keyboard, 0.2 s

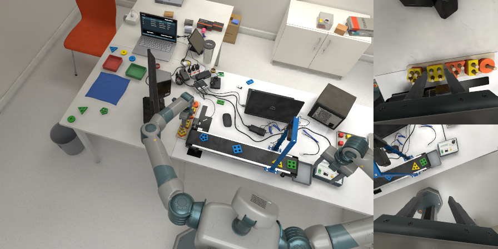R 648 1169 453, 0 100 0, 68 0 -73, 84. L 38 1579 962, 0 100 1, 34 -1 94, 57. Base. Camera 1627, 2 86 51, 100 -3 0

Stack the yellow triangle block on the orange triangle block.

R> d3 f18 w9 k1 j1 x19 L> a1 r19 s1
